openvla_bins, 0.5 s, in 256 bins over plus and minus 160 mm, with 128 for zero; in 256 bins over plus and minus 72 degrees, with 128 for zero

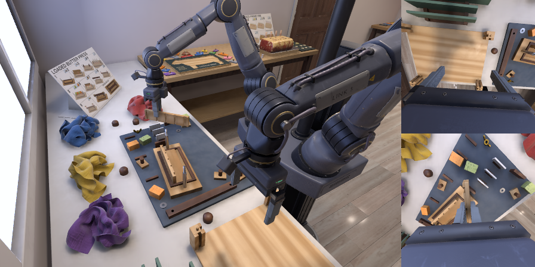R -177 -84 958, -2 84 54, 30 -51 81, 11. L 114 145 526, -1 81 58, -48 -52 71, 110. Base. Camera 1486, 2 -81 -58

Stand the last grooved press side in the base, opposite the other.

189 158 78 123 173 163 0 128 128 128 128 128 128 255 128 128 128
